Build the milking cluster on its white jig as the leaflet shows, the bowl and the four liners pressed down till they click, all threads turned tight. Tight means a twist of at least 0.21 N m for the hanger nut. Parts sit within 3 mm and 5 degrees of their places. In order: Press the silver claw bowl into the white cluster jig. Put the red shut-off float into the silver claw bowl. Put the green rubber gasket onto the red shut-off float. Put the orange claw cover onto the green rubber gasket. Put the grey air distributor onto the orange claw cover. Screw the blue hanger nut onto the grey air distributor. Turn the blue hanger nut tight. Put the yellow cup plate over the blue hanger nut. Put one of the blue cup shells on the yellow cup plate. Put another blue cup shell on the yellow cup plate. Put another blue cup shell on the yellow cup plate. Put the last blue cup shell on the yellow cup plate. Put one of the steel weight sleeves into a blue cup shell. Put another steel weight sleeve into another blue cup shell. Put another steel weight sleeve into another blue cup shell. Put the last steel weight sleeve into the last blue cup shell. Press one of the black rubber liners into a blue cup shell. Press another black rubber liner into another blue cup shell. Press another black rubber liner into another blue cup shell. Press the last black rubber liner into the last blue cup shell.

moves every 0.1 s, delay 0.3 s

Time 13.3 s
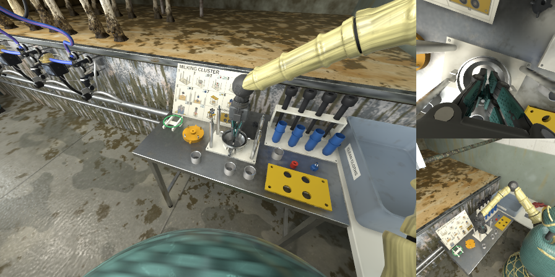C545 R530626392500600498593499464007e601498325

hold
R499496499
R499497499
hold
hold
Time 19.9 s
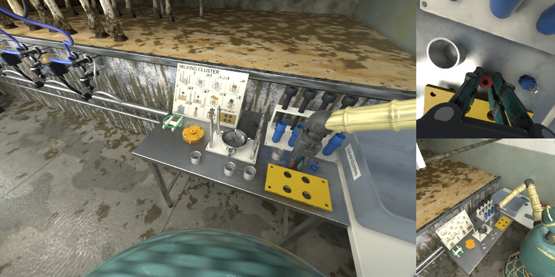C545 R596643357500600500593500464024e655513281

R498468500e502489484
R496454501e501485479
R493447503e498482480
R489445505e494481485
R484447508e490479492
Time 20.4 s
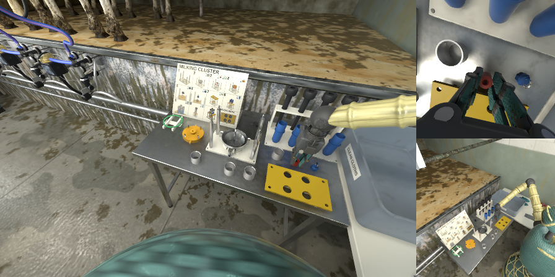C545 R595633357500600500593500464024e655509275

R478448511e485478499
R471453513e480477507
R464460516e475477515
R459467519e471478522
R454475521e467480528
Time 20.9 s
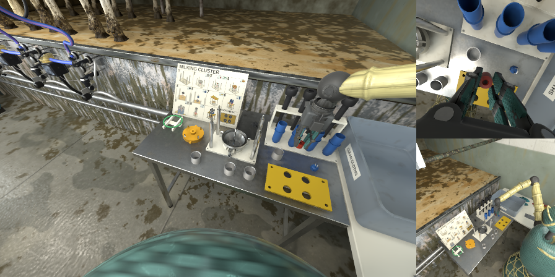C545 R587605361500600500593500464024e649497271

R451482522e465483532
R450488523e464486533
R449494523e462489535
R449498524e461492536
R449504524e461496536
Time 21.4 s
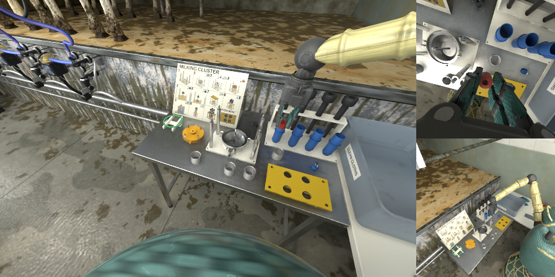C545 R564590372500600499593499464024e631486287

R450512523e461501537
R456523520e464506536
R465534516e470510534
R478537510e479512528
R490531505e490511518
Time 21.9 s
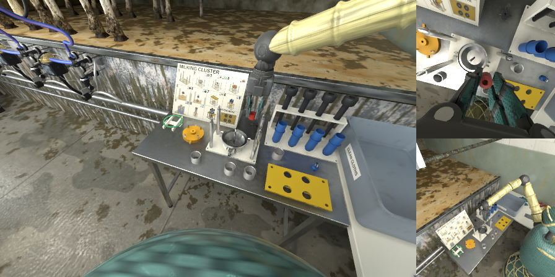C545 R537592385500600499593500464024e610485307

R498520501e497508509
R501509500e500504503
Re500501501
hold
hold
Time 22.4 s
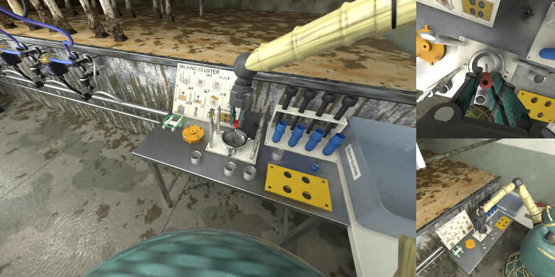C545 R529607389500600500593500464024e603489316

hold
R500506500
R500512500
R500513500
R500510500e501505504
R500509499e501505504
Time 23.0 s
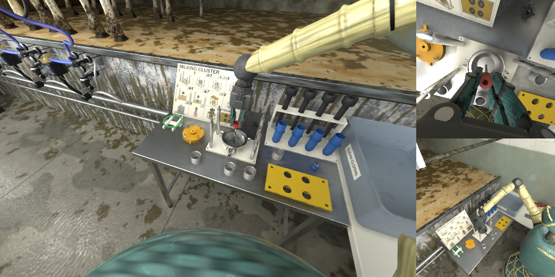C545 R529609389500600500593500464024e603490317

R500513499e499505505
R500522500e496508509
R499531500e494512513
R500535500e494514515
R500535500e494515515
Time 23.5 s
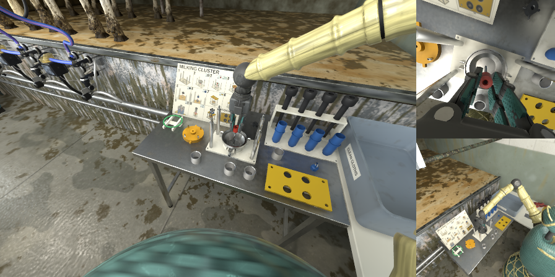C545 R529616389500600500593500464024e602493320

R500530500e494513513
R500525500e494511511
R499518500e496508508
R500513499
R500507500
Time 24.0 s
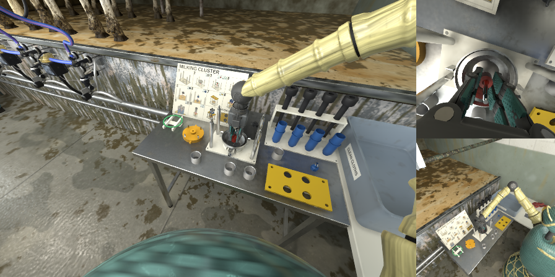C545 R529634389500600499593500464024e599501327

hold
hold
hold
R500500500500500500510
R500500500500500500507
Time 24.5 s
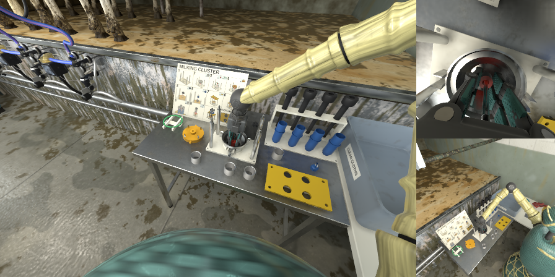C545 R529639389500600500593500464024e598502329

hold
hold
hold
hold
R500489499
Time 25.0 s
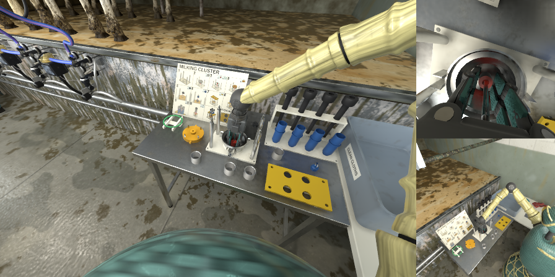C545 R529639389500600500593500464031e598502329

R500476500
R499461500e509484484
R499452500e511482480
R500447500e510480478
R498446501500499500500e508481479
R494447504500497500500e504483483
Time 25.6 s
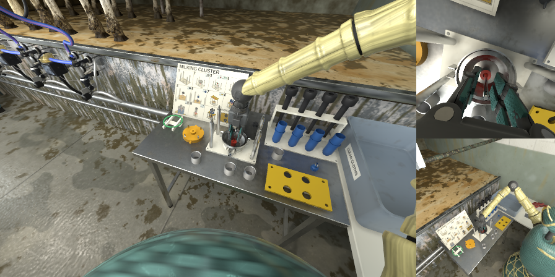C545 R529624389500600500593500464031e601496323

R488449508500496500500e498486488
R479456514500495499500e488491498
R469464520500495499500e477496508
R460476525499495500500e468501518
R456487529499495500500e463506524
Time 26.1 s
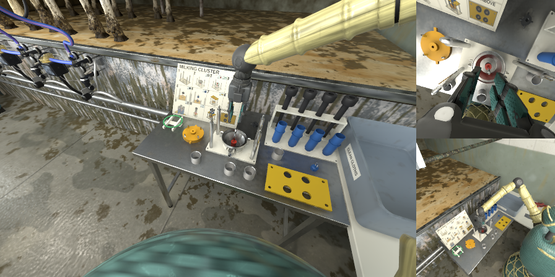C545 R524596392500600500595501469031e601487315

R454497530500495500500e460512527
R453504530501495500500e459515527
R454509529501495500500e458518528
R455512529501495500500e458521527
R455515529501495500500e458524526
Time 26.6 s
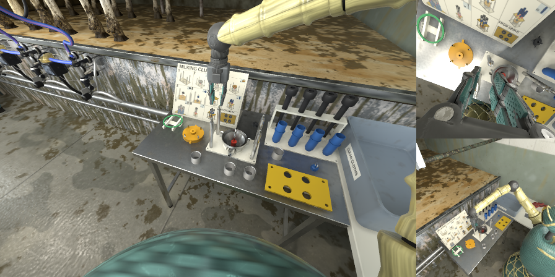C545 R502590407500600499598500478031e582491327

R455518529501495500500e457527525
R457522528501495500500e458529523
R459526527501495500500e459532521
R462530526501495501500e461534519
R464535523501495501500e463537518
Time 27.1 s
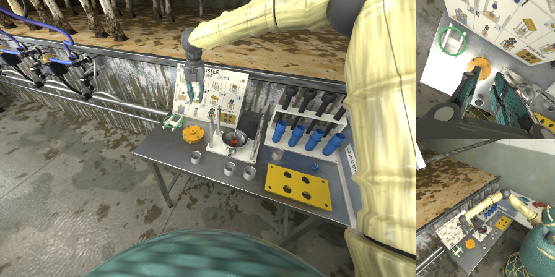C545 R478598422501600499599499487031e559505341

R469542520501495500500e467539516
R474546517501495500500e471539514
R482549512501495500500e478536512
R488548508501496500500e484532509
R494539505502497500500e492525507
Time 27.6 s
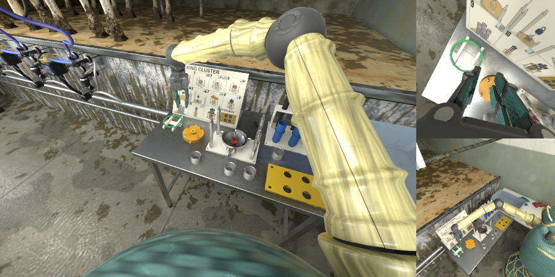C545 R461617434500600499600500496031e540525351

R498527502501497500500e497516504
R500514500
hold
R500501500
hold
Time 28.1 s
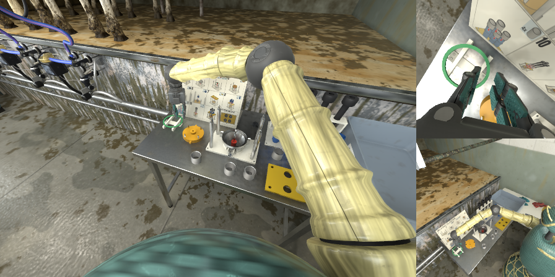C545 R457635437500600499600500502031e535537354

hold
hold
R501508500
R502516500
R501520500
R501516500
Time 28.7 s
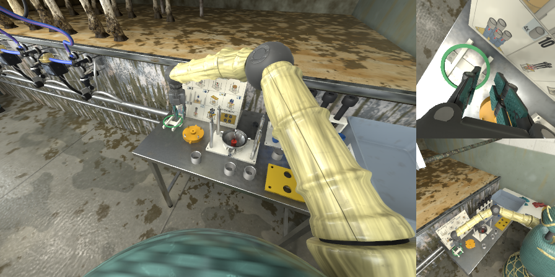C545 R457635437500600500600500502031e535537355

R500509500
hold
hold
R500501500500500500477
hold
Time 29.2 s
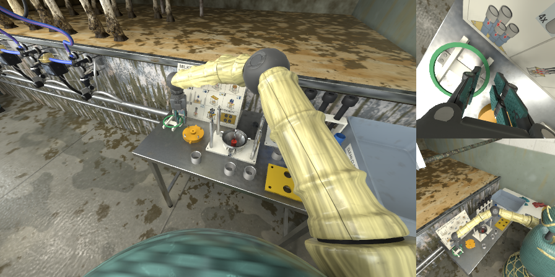C545 R458643437500600500600500502031e534541356

hold
hold
R500498500
R500489500500499500500
R500476499500498500500e505489498
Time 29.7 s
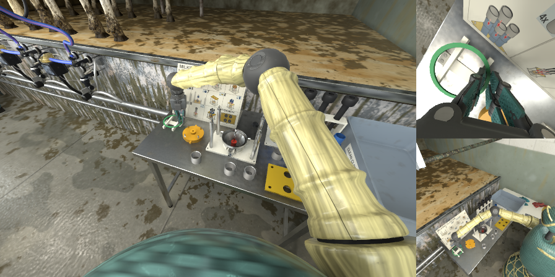C545 R458643437500600500600500502012e534541355

R501460499500495500500e508480495
R503450499500492500500e509474493
R504445498500490500500e510472492
R506445497500490500500e511473492
R509445496500490500500e513472491
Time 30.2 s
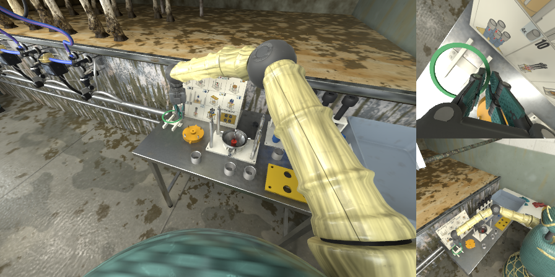C545 R458627437500600500600500509012e537533353

R512445495499490500500e515472490
R514447493499490500500e517473490
R518449491500490500500e520473490
R522450489500490500500e524473488
R527451488499490500500e527474486
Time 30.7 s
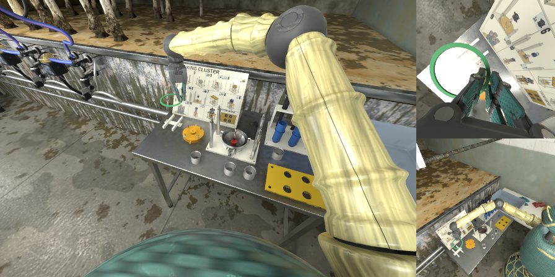C545 R464598434500600500596500528012e545517348

R531455486499490500500e531476486
R534460484499490499500e535477485
R538464483499490499500e538478483
R541468481499490500500e541480482
R544472479499490500500e545484480
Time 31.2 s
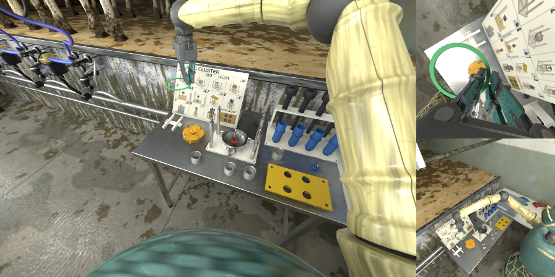C545 R478573427500600501589500545012e561503340

R546476479499490500500e546487479
R548481479499490500500e547490479
R549487478499490499500e548493478
R549498477500490499500e549498479
R547511478499490500500e548504481
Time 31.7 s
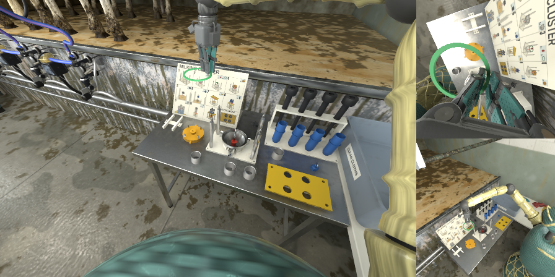C545 R501559416500600500579500561012e585494329

R542527481499490500500e544511486
R535539485499490500500e537517491
R526547488499490499500e530520497
R520551491500490499500e523522502
R514554493500490500500e518522505
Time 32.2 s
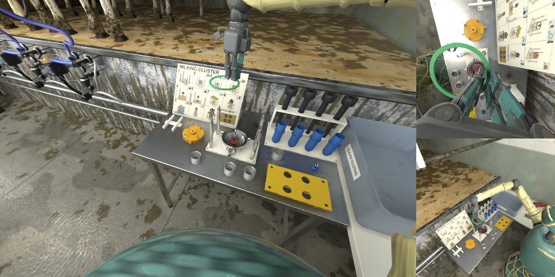C545 R525567405500600500566500575012e609497319

R510555494500490500500e514524507
R508554496500490500500e510524509
R506555497500490500500e508525511
R503553498500490500500e505524512
R502550498500491500500e502523512
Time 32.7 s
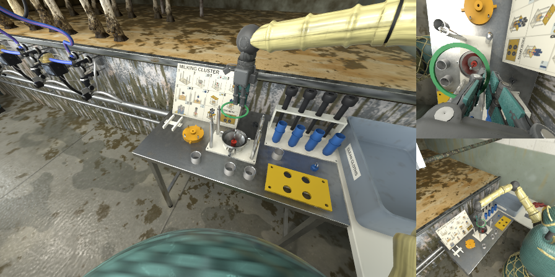C545 R532596401501600500551500586012e618510322

R501540499500493500500e501519509
R500526500500495500500
R500512500
R499504499500499500500
hold
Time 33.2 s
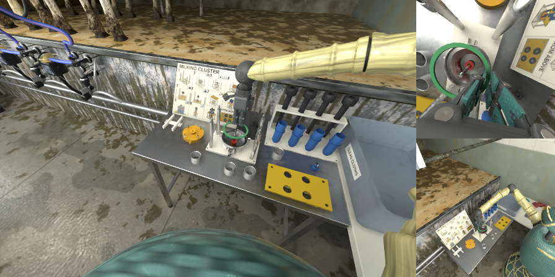C545 R534619401501600500537500593012e619520327

R500500500
hold
hold
hold
R500506499504500499500
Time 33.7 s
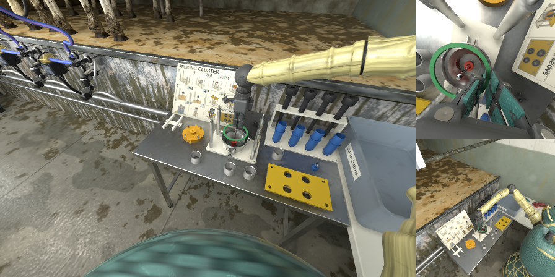C545 R534621401501600500537500593012e619521328

R500513499507500498500
R500515498507500498500
R499513499505500499500e501502501
R500512499
R500511500
R500506500
